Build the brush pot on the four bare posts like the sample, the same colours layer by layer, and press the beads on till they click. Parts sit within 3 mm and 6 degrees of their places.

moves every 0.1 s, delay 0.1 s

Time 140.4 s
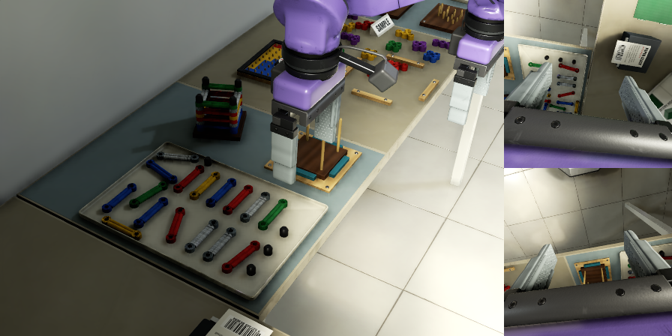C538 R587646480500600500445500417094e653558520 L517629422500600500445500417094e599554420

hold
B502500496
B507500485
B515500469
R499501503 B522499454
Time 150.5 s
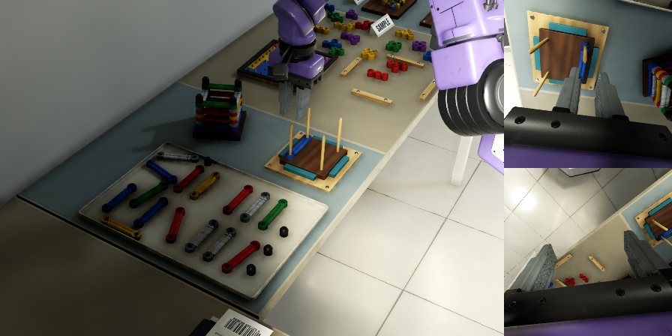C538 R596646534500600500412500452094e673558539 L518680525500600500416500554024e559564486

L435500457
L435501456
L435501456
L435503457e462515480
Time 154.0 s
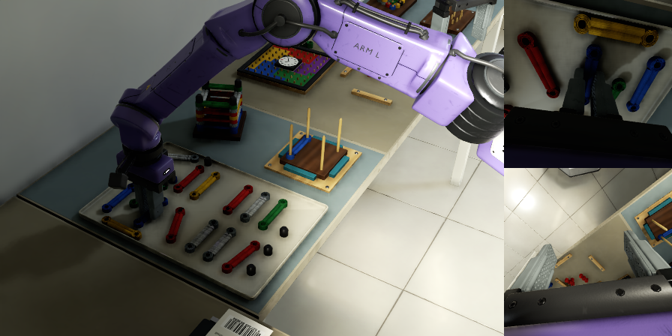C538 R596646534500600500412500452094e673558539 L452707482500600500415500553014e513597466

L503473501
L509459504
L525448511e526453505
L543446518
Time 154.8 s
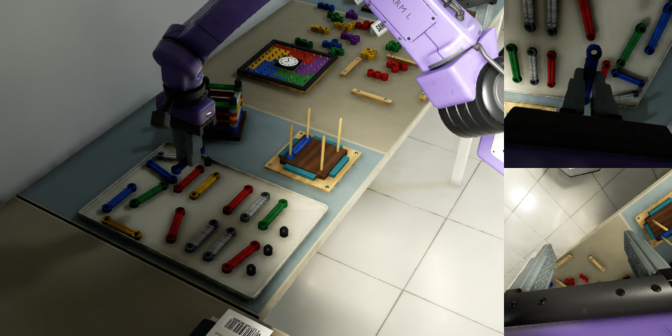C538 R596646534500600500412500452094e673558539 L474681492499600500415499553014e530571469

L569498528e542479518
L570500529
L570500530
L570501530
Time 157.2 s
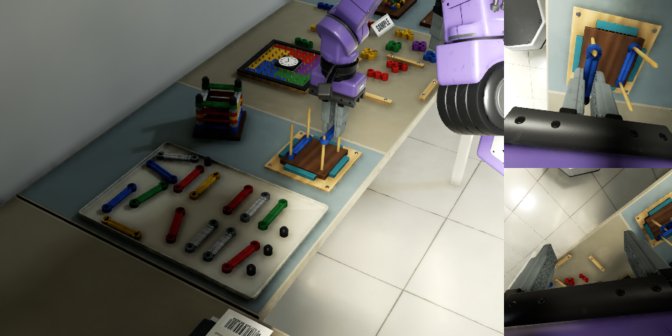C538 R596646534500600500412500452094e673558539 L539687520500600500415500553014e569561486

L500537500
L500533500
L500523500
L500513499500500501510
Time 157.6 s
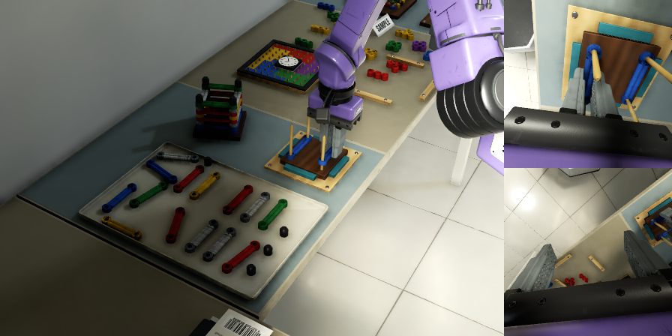C538 R596646534500600500412500452094e673558539 L539701520501600500416501554014e563569493

L500505500
hold
hold
hold
hold
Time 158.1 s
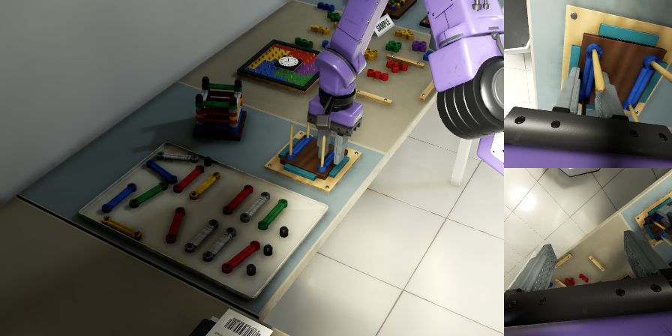C538 R596646534500600500412500452094e673558539 L539703520500600500416500553024e562571495

hold
hold
L500500499
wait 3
L500494500
L500487500
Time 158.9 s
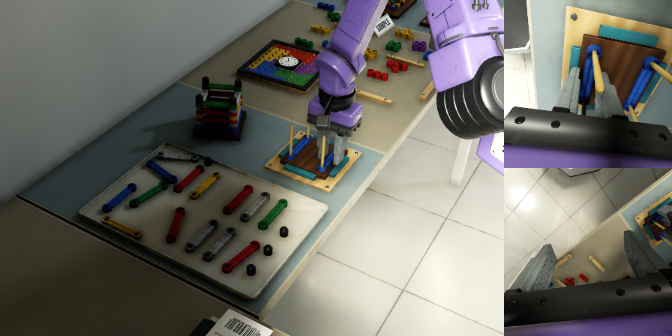C538 R596646534500600500412500452094e673558539 L539703519500600500416500553024e562571495

L500471500
L499457500e521474477
L496449499500498500500e524471473
L490451498500495500500e520476474
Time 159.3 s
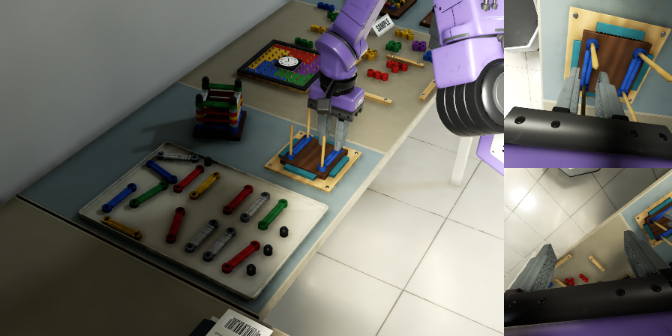C538 R596646534500600500412500452094e673558539 L539692520499600500415500553024e566565490

L471464497500487500500e504487484
L451480497500478499500e488500496
L434492496500471499500
L426498495500467500500
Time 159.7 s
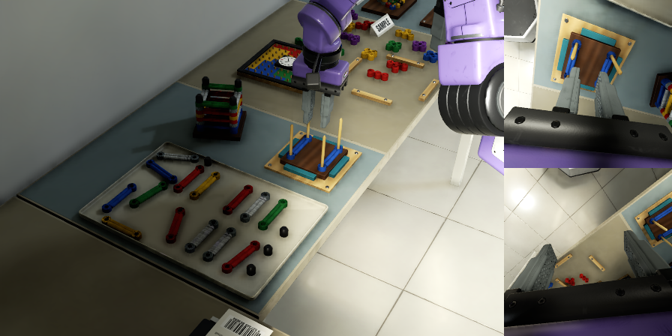C538 R596646534500600500412500452094e673558539 L528680518500600500407500537024e569560484

L423500494500465500500
L423500493500465501500
L423500494500465501500
L423503494500465501500e460532511
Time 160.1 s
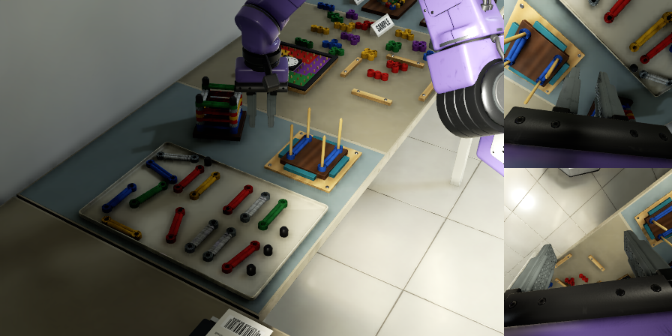C538 R596646534500600500412500452094e673558538 L501680516500600500400500495024e555566487

L423513494500465500500
L423526495500465501500
L424540495500466501500
L429547495500468501500
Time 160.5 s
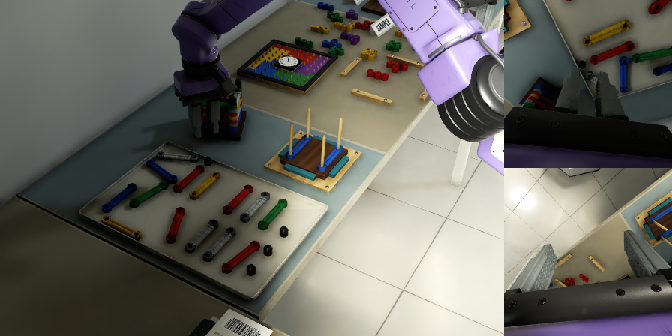C538 R596646534500600500412500452094e673558538 L477684515501600500409501459024e540579490

L445541495500475501500
L464529496500483501500
L483514499
L494505501
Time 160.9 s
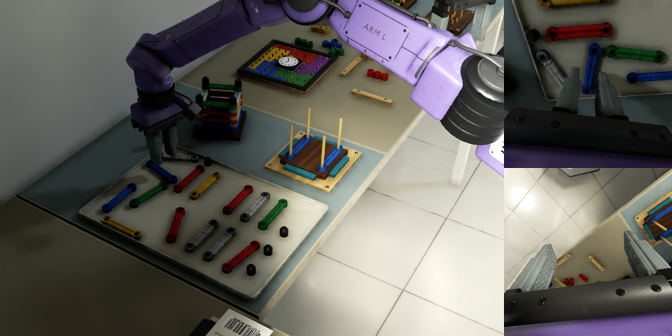C538 R596646534500600500412500452094e673558539 L456698512501600499427500432024e524601488

hold
L500500501501500501500
hold
L500500500
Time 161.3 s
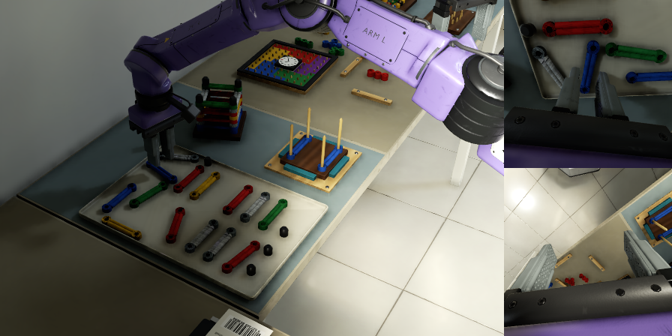C538 R596646534500600500412500452094e673558538 L454699513500600500429500430024e523604488

hold
L500501500
L500506500
L499512500
L499517500
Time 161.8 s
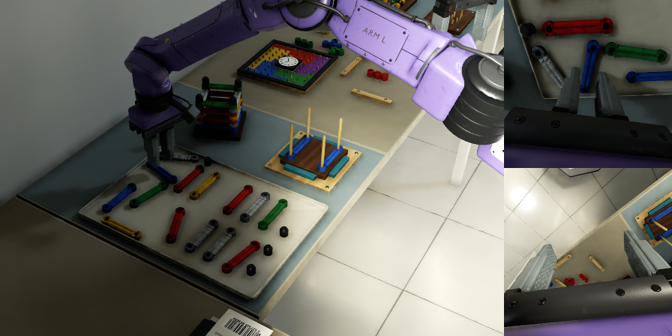C538 R596646534500600500412500452094e673558539 L454700513500600500429500430024e523604488

L499518500
L500516500
L500510501
L500505500
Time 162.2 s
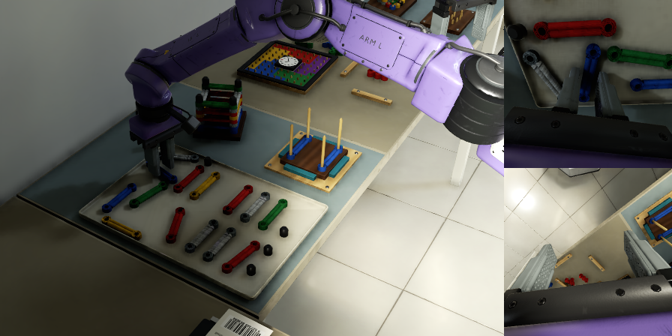C538 R596646534500600500412500452094e673558539 L454706513500600500429500430024e522609487

L500502500500500500487
hold
hold
hold
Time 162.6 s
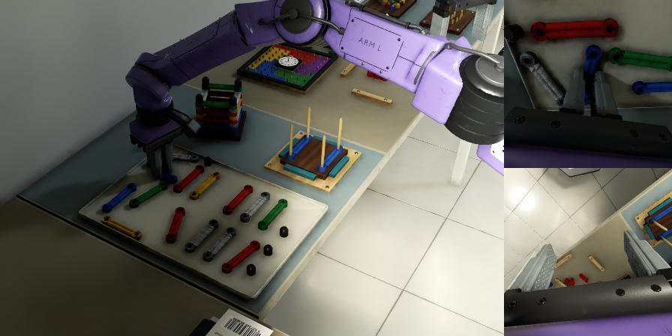C538 R596646534500600500412500452094e673558539 L454707513500600500429500430015e522610487

L500499500500500500495
L500495500
L500487500
L504472501500499500500e508478504
L511457503e516463506
L530446507500498500500
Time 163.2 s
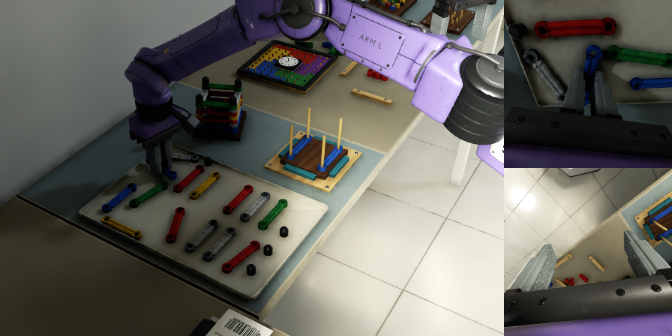C538 R596646534500600500412500452094e673558539 L454703513500600500429500430014e523606488

L549444511500496500500
L564454514499495500500
L572467515499494499500
L575483515499494499500e557464512
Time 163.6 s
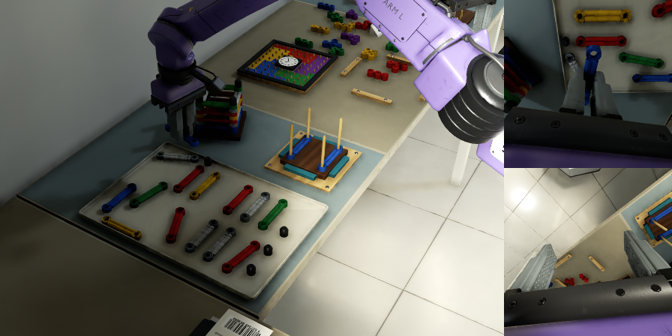C538 R596646534500600500412500452094e673558539 L468685517499600501432500427014e536586492

L575493516499494499500e556474512
L575499516499494499500e555480510
L576501517500494499500e546479501
L576501516500494499500e536476491
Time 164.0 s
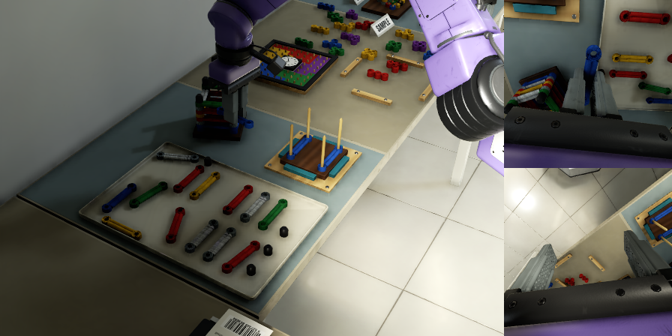C538 R596646534500600500412500452094e673558538 L494680522499600500437499422014e556574496

L576501516500494499500e526476484
L574500516500495499500e520478482
L570500516500495499500e515482483
L554500513500496499500e508487487
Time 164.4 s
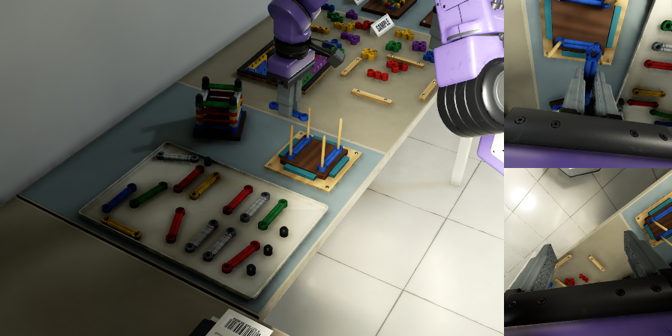C538 R596646534500600500412500452094e673558539 L521680528499600500443499418014e568566492

L536500509e502492491
L518500504
L507501502
hold
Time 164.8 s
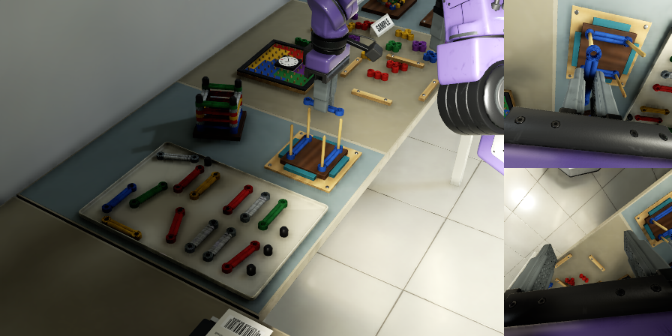C538 R596646534500600500412500452094e673558539 L535680532499600500446499416014e570563488

hold
hold
L502501500500499500500
L502503500
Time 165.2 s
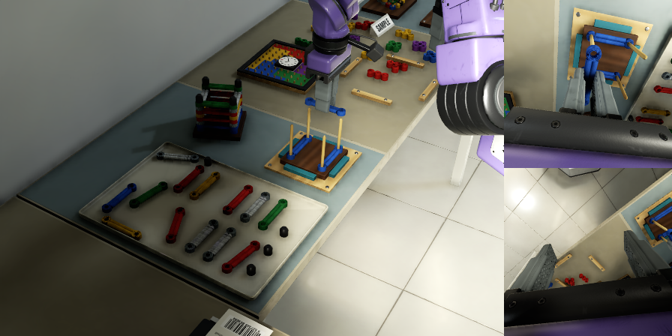C538 R596646534500600500412500452094e673558539 L536681532500600500446500416014e570563488

L502507500
L501511500
L500517500
L500522500
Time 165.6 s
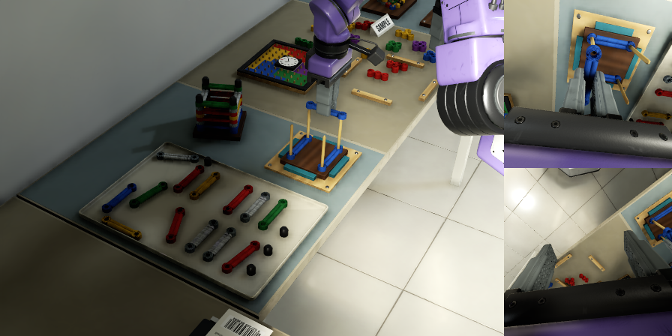C538 R596646534500600500412500452094e673558539 L537683532500600500447500415014e570564489

L500528500
L500532500
L500533500
L500529500
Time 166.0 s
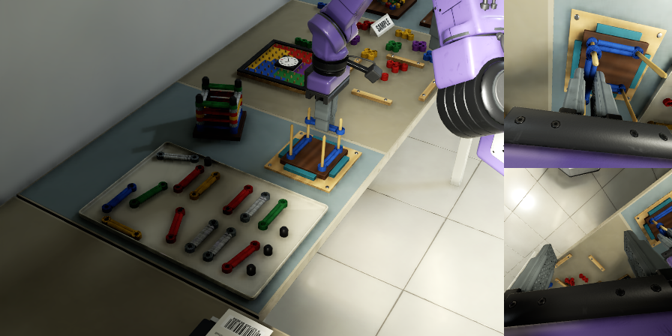C538 R596646534500600500412500452094e673558539 L536692532500600500447500415014e567569494

L500521500
L501512500501500500510
L501505500501500500509
hold
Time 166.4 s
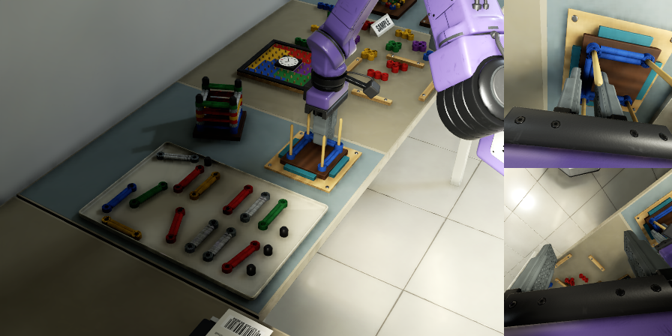C538 R596646534500600500412500452094e673558539 L536701532500600500447500415022e564574498

hold
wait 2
L500494500
L500486500
L500469500
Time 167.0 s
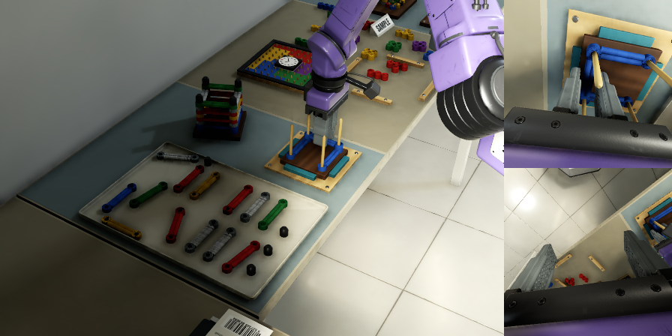C538 R596646534500600500412500452094e673558539 L537700532500600501447500415023e563574497

L498456499
L490451496499504500500
L478457491499510500500
L459473483499519500500
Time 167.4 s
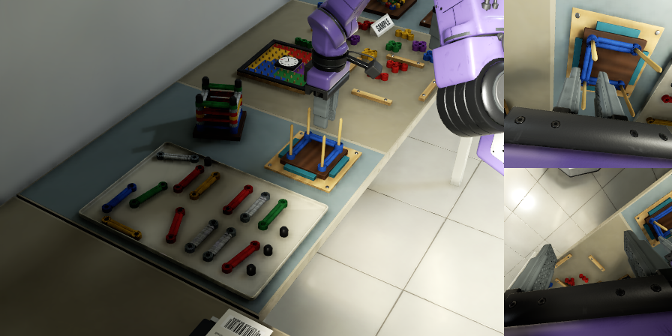C538 R596646534500600500412500452094e673558539 L536689532500600501447501415023e567566491

L441487477500526500500
L430497473500531500500
L426500471500533500500
L426501470499533500500
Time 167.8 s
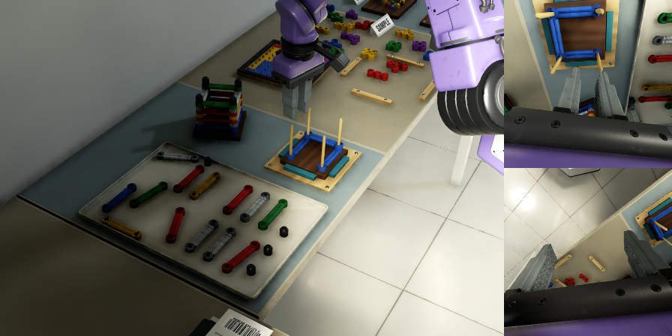C538 R596646534500600500412500452094e673558539 L518680525500600501424500434023e555562482

L426500470499533501500
L425500471500533501500
L425501471500533501500
L424501471500533501500
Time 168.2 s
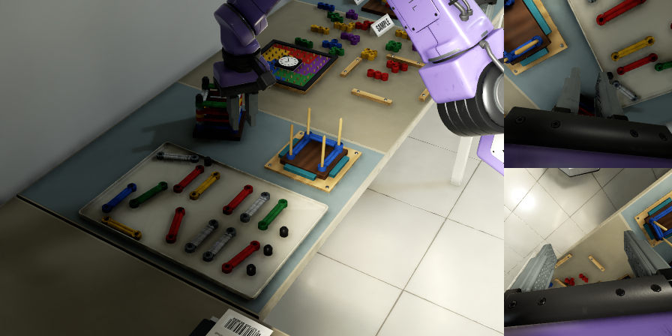C538 R596646534500600500412500452094e673558539 L491680514500600500404500470023e536568472

L425503471500534501500
L425511472500534501500
L426523472500533501500
L428536473500531501500
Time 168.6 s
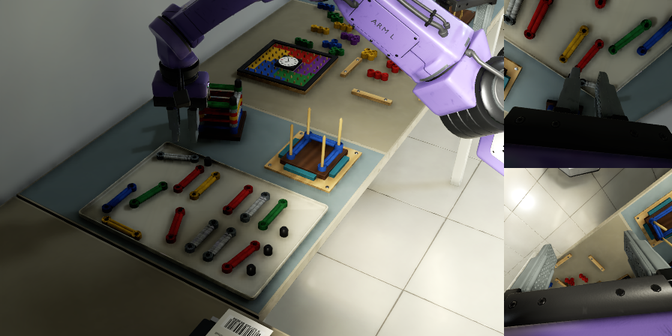C538 R596646534500600500412500452094e673558539 L468681505501600500400501506023e520579461

L432546474500529501500
L446541478499523503500
L463530484498517505500
L480515493
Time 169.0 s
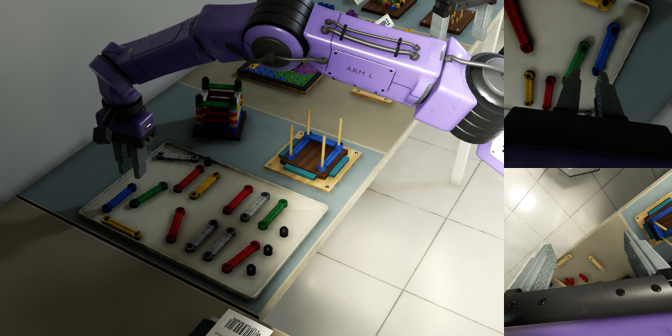C538 R596646534500600500412500452094e673558538 L441695494501600499411501546023e509605460

hold
L498501501500501502500
hold
hold
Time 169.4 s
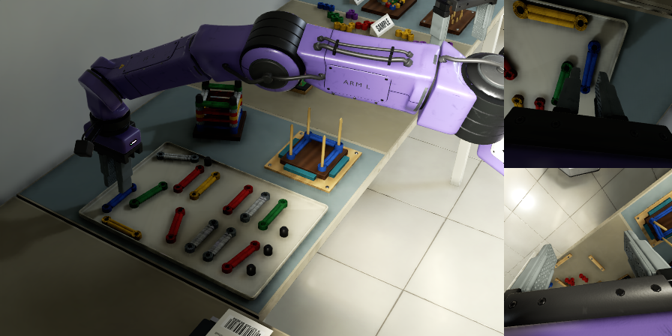C538 R596646534500600500412500452094e673558539 L436699492497600498415498553023e508611461

L499506502
L498512503
L499518502499501500500
L499519501
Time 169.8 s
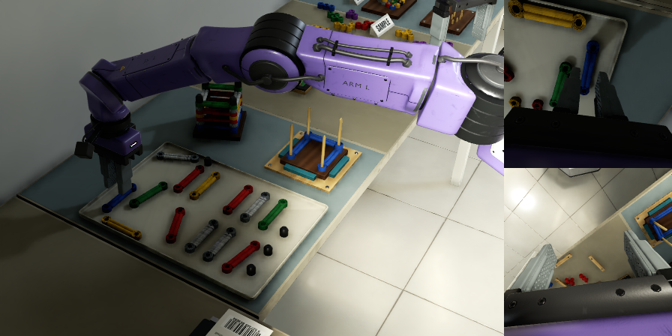C538 R596646534500600500412500452094e673558539 L436701492496600498415498553023e509613462

L500516501
L500510500
L500505500
L500502500501500500488
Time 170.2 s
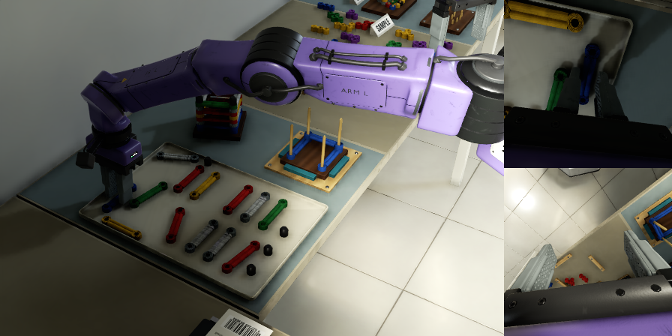C538 R596646534500600500412500452094e673558539 L436707493496600497416499554023e509619464

hold
hold
hold
L500499500500500500495
L500495500
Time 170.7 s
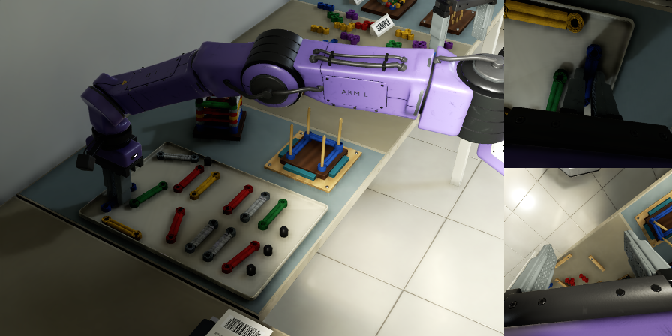C538 R596646534500600500412500452094e673558539 L436707493496600498416498554015e509620464

L501488500
L504473501499498500500
L510459503499495499500
L526448507499487499500
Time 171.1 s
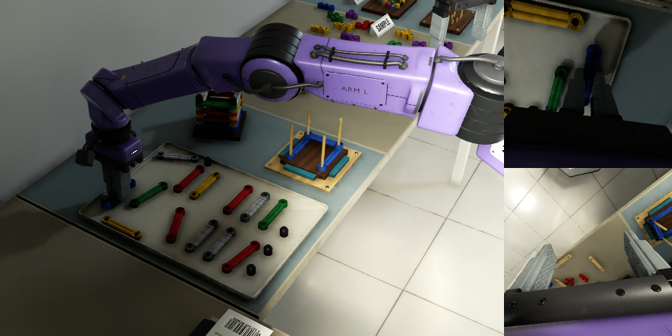C538 R596646534500600500412500452094e673558539 L436703493496600498416498553014e509615463

L544446512499479499500
L560453515499471499500e526424497
L569464516499467498500
L572479516499464498500
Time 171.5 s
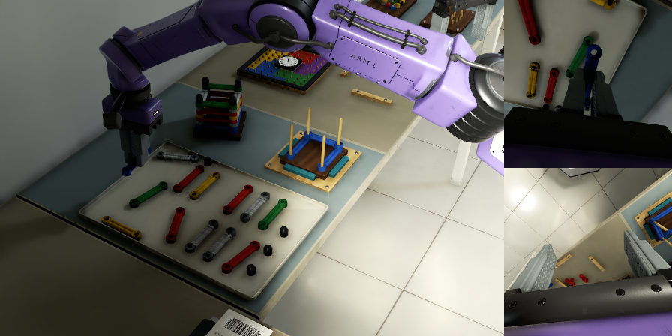C538 R596646534500600500412500452094e673558539 L448686497497600497406498534014e513591460

L572491516500463499500
L572498517500463499500
L573500517500464499500
L574500518500464499500
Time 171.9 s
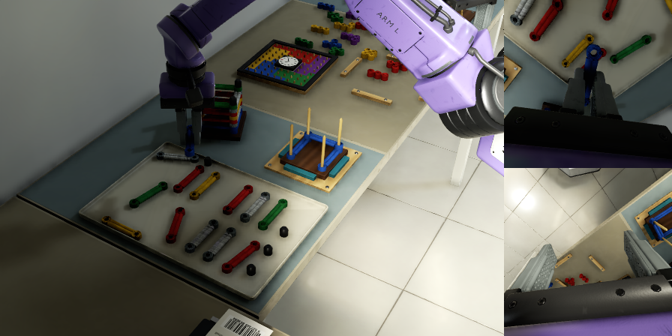C538 R596646534500600500412500452094e673558538 L474680503499600496400499490014e526573465

L574500518500464499500
L573500519500464499500
L572500519500464499500
L571501518500465499500
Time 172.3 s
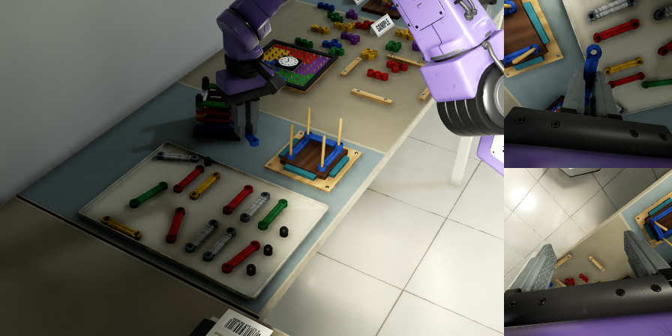C538 R596646534500600500412500452094e673558538 L499680510501600497414499449014e542564473

L567501517500467499500
L551501512500475499500
L533501508500484499500
L517501504500492499500
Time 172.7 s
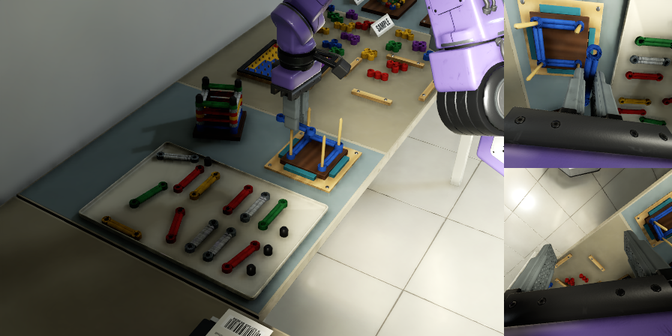C538 R596646534500600500412500452094e673558538 L522680516502600498441499420014e558560480

hold
hold
hold
hold
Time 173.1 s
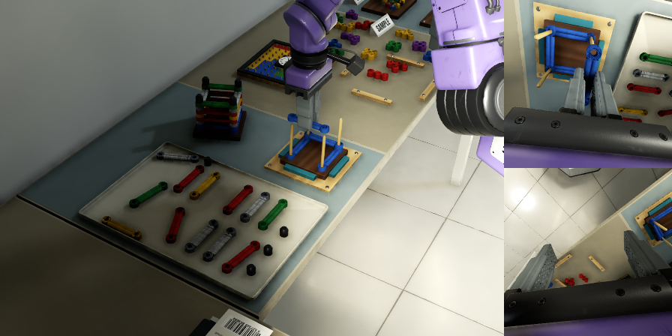C538 R596646534500600500412500452094e673558538 L526680517503600498446500416014e561559480

hold
L500503500
L500505500
L500509500
L500512500
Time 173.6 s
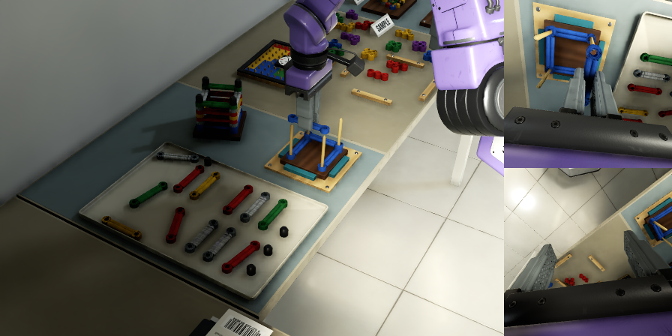C538 R596646534500600500412500452094e673558538 L526681517503600498446500416014e560560481

L500517500
L500521500
L501528500
L501533500
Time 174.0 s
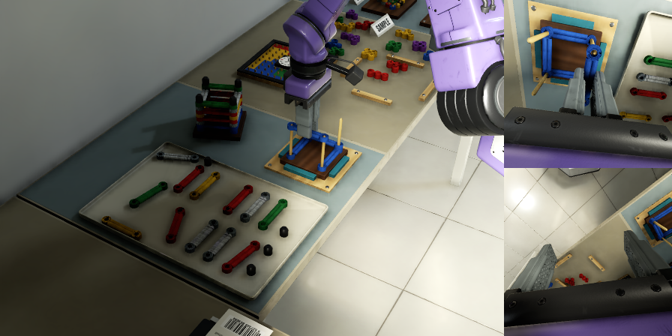C538 R596646534500600500412500452094e673558538 L526687517503600498446500416014e558563484

L500533500
L500529500
L500520500
L501512500500500500510
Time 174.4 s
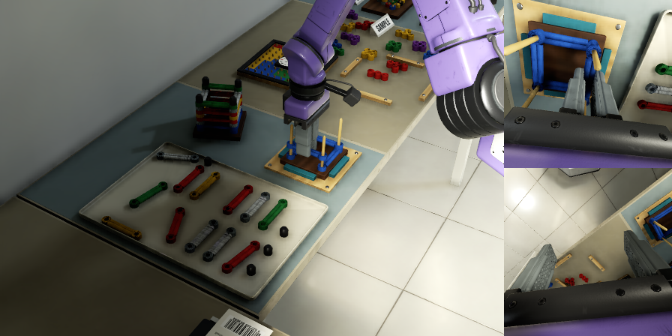C538 R596646534500600500412500452094e673558538 L526698517504600497446500416014e553569489

L500505500
L500502500
hold
hold
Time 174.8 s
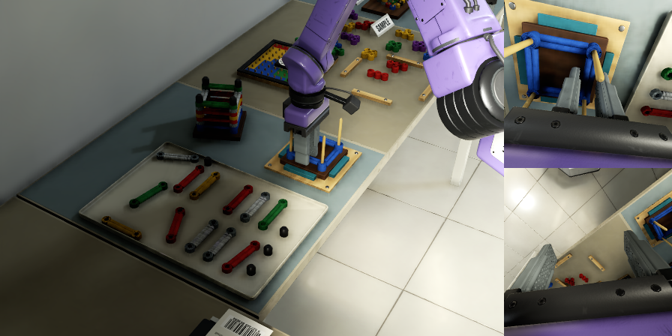C538 R596646534500600500412500452094e673558539 L527701517504600497446500416024e551572491

hold
L500493500502500502500
L500487500503500504500
L498485497503505503500
L494487492501512502500
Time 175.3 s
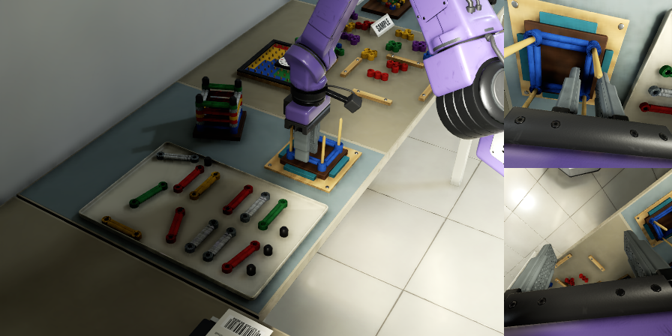C538 R596646534500600500412500452094e673558538 L526699517502600499446500416024e553570490

L485492481500526500500
L476496472500540500500
L470499465500551500500
L468500461500556500500
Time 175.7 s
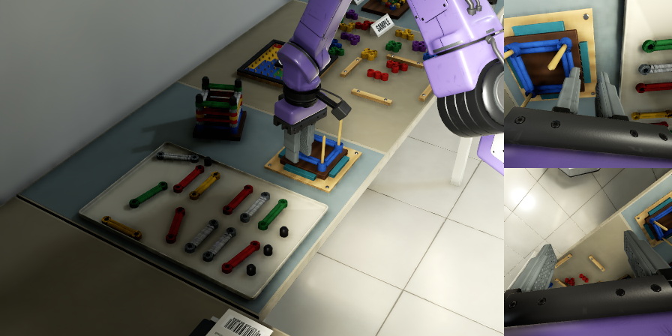C538 R596646534500600500412500452094e673558539 L521696510500600500420500440024e548566483

L467500460500558501500
L468500461500558501500
L469501462499556501500
L471504464499553501500
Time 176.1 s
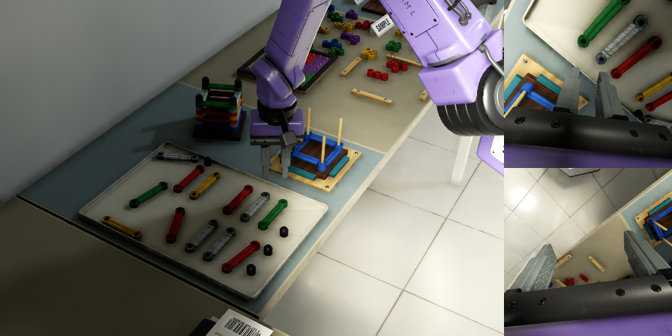C538 R596646534500600500412500452094e673558539 L509696496500600501400500507024e535566467

L477508472499541500500
L485512482500527500500
L492509491500513501500
L497505497500505501500
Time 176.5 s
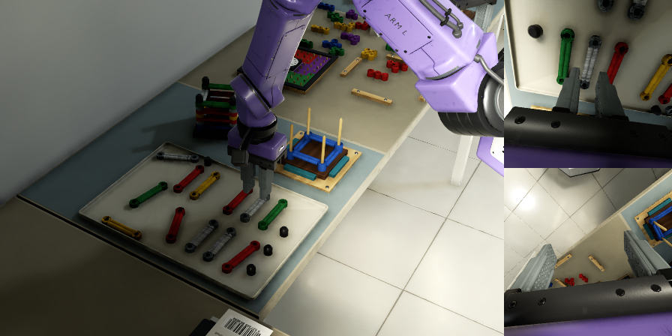C538 R596646534500600500412500452094e673558539 L501699487501600501414500551024e526570454

hold
hold
hold
L500506499
